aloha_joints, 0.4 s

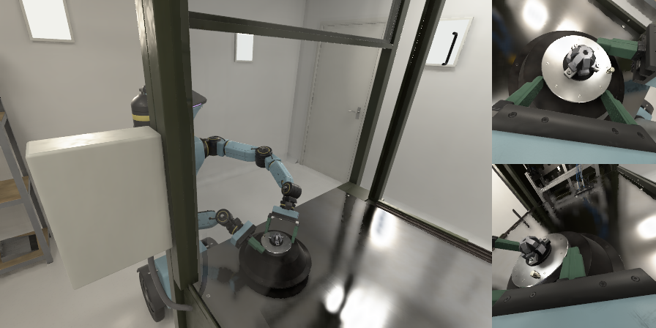R joints 50 -2 -53 69 -10 -47 -118, 667 76 107, 91 27 -32, 22 -96 -19, 0. L joints 92 32 -104 54 -51 54 -53, 654 192 112, 28 -54 -79, -89 -46 0, 110. Torso joints 223. Camera 1213 -469 841, -71 57 -42, 61 79 4
[1.602, 0.555, -1.816, 0.944, -0.896, 0.946, -0.928, 1.00, 0.881, -0.043, -0.931, 1.205, -0.175, -0.813, -2.064, 0.00, 0.223]

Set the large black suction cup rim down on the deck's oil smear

[1.538, 0.350, -1.743, 0.706, -0.846, 1.000, -1.041, 1.00, 0.880, -0.035, -0.909, 1.190, -0.244, -0.835, -2.013, 0.00, 0.224]
